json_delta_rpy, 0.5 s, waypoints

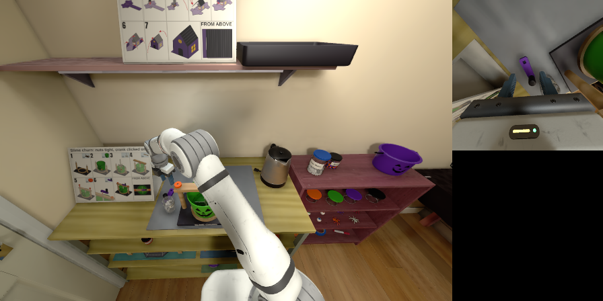R 554 430 118, 0 -1 -100, -51 -86 1, 50. Base. Camera 10 146 728, 79 -3 -61, -4 -100 0

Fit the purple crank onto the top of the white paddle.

{"arm": {"position": {"x": 8.3, "y": 7.7, "z": -40.3}, "rotation": {"roll": 0.2, "pitch": 0.1, "yaw": 19.4}}, "base": {"forward": 0.3, "left": 0.0, "turn_left": 0.0}}
